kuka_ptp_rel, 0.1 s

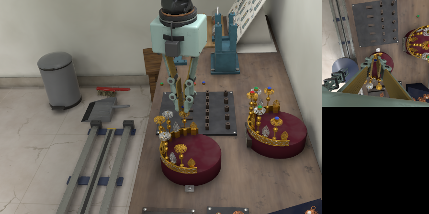R joints -33 40 120 0 20 -42, 584 356 161, 0 0 -100, 97 -26 0, 11. Torso joints 229. Camera 657 -476 730, -13 81 -57, 99 11 -8

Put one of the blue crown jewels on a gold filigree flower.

PTP_REL {A1 0.01, A2 0.29, A3 -0.08, A4 0.01, A5 -0.20, A6 -0.02}
GRIP(0.1)
